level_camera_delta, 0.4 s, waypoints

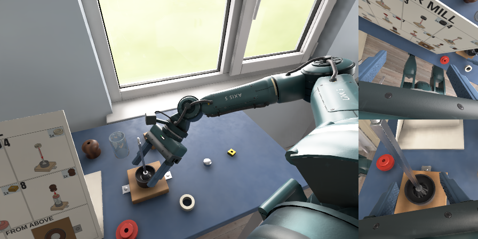R -94 409 273, -60 64 -47, -62 0 79, 74. L -322 162 133, 0 100 0, 82 0 57, 110. Base. Head -35 40. Camera 469, 0 64 77, 100 0 0

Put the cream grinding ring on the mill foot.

R552477507500501500484 L500500500 E502500
